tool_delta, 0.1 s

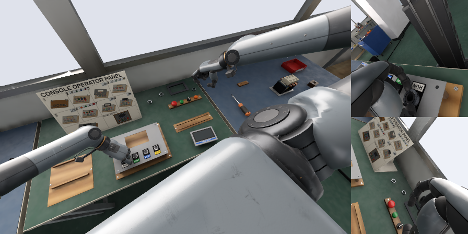R 132 425 456, 0 100 1, -84 0 54, 19, tips 17 22 108, 26 70 109, 6 44 75, -13 40 66. L -255 658 168, 1 100 0, -96 1 27, 13, tips 17 -26 108, 26 -66 109, 6 -45 63, -14 -43 56. Base. Head -33 57. Camera 715, 0 84 54, 100 0 0

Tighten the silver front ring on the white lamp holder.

R500500500500500500499t500500500i500500500m500500499r500500500 L501498499500502558487t500498499i500502499m500500500r500500500 B500500500 E500500
